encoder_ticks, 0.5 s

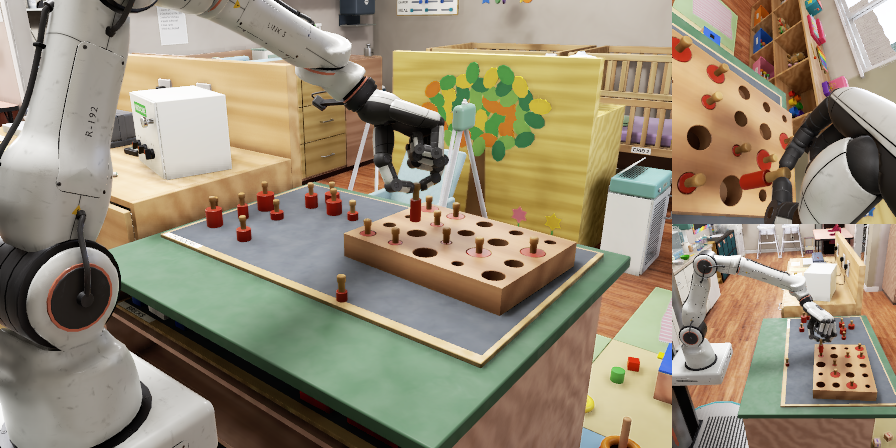R joints -6 16 98 -67 58 42, 686 -79 171, -10 -34 -94, 88 -47 8, 2, tips 24 48 154, 26 79 156, 9 64 89, -15 61 79, -31 60 72. Torso joints 446. Base. Camera -171 -627 494, 70 62 -35, 65 -76 -3
1982,2230,3166,1288,2709,2520,2,24,48,154,26,79,156,9,64,89,-15,61,79,-31,60,72,446,0,0,2048

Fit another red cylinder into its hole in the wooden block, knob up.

2069,2284,3151,1250,2729,2590,0,25,55,151,27,72,153,9,64,88,-15,62,79,-31,59,72,446,0,0,2048
